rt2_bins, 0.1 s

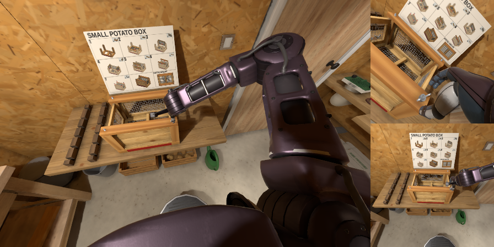R 488 -31 257, 0 0 -100, 100 0 0, 47, tips 13 10 104, 20 69 105, 6 70 105, -8 34 53, -18 33 49. Base. Head -11 54. Camera 122 -18 701, 57 -11 -81, -20 -98 0

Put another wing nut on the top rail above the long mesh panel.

0 128 128 128 128 128 129 95 128 128 128 128 128 128 128 128 128 128 128 129 128 128 128 128 128 128 128 128
